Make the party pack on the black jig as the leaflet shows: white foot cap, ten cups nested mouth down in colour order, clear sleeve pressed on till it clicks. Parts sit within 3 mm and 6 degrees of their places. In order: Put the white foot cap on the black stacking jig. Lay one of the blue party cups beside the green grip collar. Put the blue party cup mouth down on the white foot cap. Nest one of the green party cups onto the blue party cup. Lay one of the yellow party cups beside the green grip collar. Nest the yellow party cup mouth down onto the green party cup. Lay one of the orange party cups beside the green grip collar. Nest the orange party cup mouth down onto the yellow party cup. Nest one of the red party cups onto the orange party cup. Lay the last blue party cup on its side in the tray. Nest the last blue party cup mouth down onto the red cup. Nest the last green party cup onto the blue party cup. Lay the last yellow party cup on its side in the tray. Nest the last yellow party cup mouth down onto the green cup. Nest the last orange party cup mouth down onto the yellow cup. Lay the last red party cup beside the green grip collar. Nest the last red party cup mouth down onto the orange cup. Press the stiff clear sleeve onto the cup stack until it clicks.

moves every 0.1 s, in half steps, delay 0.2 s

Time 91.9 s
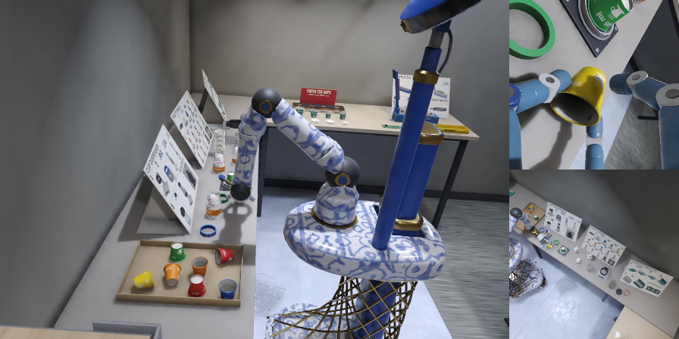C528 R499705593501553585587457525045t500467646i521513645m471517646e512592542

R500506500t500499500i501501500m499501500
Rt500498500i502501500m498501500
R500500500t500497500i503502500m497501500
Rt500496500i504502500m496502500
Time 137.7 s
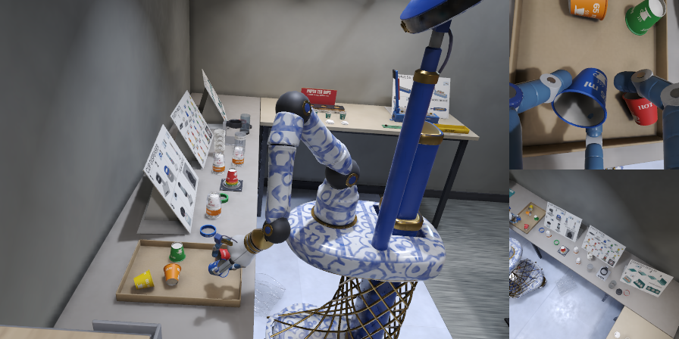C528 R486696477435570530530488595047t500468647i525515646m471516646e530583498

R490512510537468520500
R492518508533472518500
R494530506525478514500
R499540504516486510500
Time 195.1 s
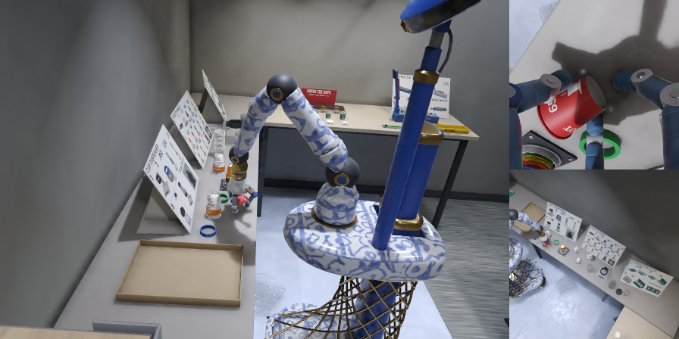C528 R497713580504599515403508477044t500469646i525514646m474517646e525579546

R500498500
R501494499
R501486499
R501468499
R500452500497500500500
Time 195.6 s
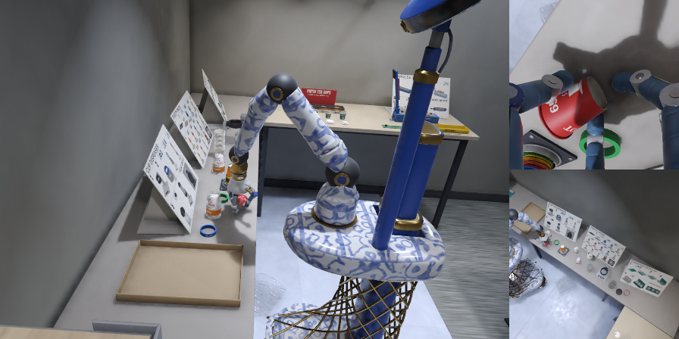C528 R497711580504599515403508477043t500470646i524514645m475516646e526578546

R501442504493504501500
R504440510487510504500
R507446518476518507500
R513456527467526510500
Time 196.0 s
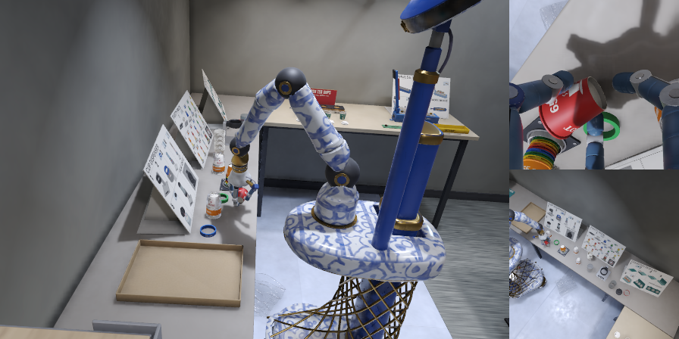C528 R498701580503599512402506479043t500470646i524514645m475516646e536571547

R513468533462528516500
R514474531458528520500
R516476533455528525500
R517478531455526528500
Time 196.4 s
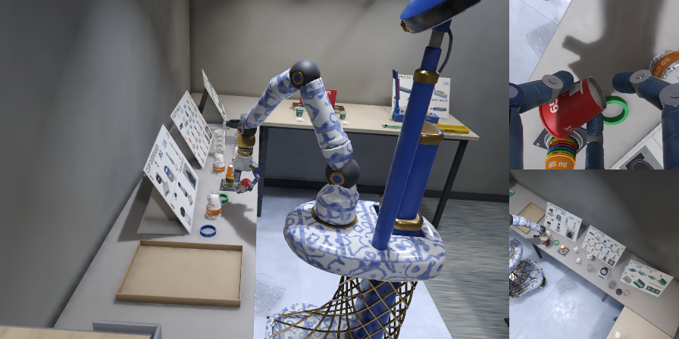C528 R500691586492598484400492501042t500470646i524514645m475516646e546569559

R518480530456526530500m501497499
R518484527459524533500
R517484528462524535500
R518486527462526538500
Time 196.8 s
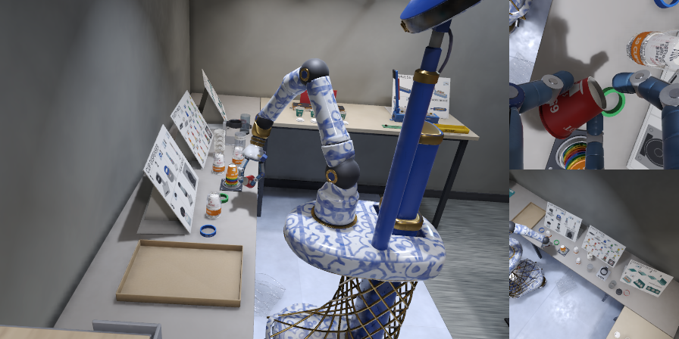C528 R502687590469587461405477522042t500470646i524514645m475515646e555572573

R518486524465526541500
R517488523467526541500
R517488520469526540500
R516488518469526542500
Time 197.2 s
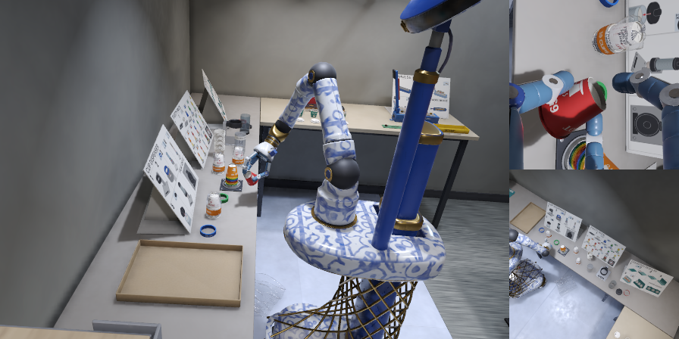C528 R505682596439561450421461547042t500470646i524514645m474515646e565578586

R516490518472528542500e544552555
R517490517472528542500
R516492513476526538500
R513494513482522533500
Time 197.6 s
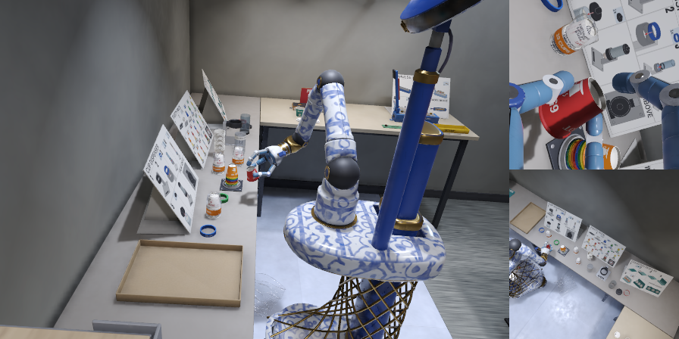C528 R507678600415528455447453571042t500470646i524514645m474515646e575589597

R510494510487516524500
R507496504492510514500
R503498500496506507500
Rm503498500
